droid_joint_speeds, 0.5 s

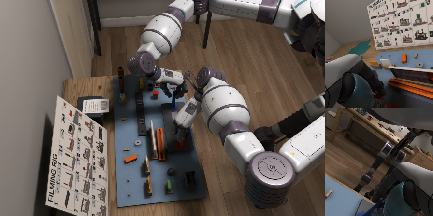R joints 118 32 -95 87 125 -106 -120, 651 -109 114, -9 2 -100, -100 2 9, 10, tips 22 42 153, 34 73 154, 9 73 154. L joints 123 34 -101 123 58 -110 133, 647 98 117, 6 5 -100, -68 -73 -7, 6, tips 22 -44 154, 34 -70 155, 9 -72 155. Torso joints 405. Base. Camera 828 760 1167, -9 -60 -79, -99 13 1

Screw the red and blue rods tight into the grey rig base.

[-0.03, 0.23, 0.04, 0.10, 0.17, 0.52, 0.69, 0.97, 0.000, 0.006, -0.002, -0.002, -0.005, -0.002, 0.000, -0.005, -0.001, 0.14, 0.29, -0.18, 0.24, -0.38, 0.68, -0.80, 1.00, 0.002, -0.029, -0.009, -0.003, 0.009, -0.005, 0.000, 0.007, -0.006, -0.002, 0.000, 0.000, 0.000]
